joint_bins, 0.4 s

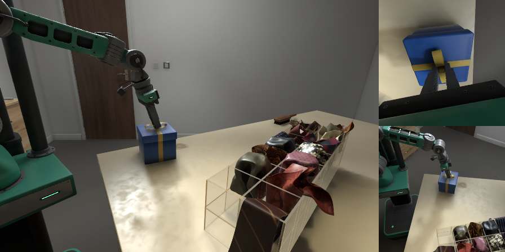R joints -77 0 26 87 3 51 1, 195 513 1041, 10 27 -96, -95 30 -1, 17. Torso joints 532. Camera 829 21 1321, -63 69 -34, 73 68 1

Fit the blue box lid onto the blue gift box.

128 128 130 130 128 123 128 0 128
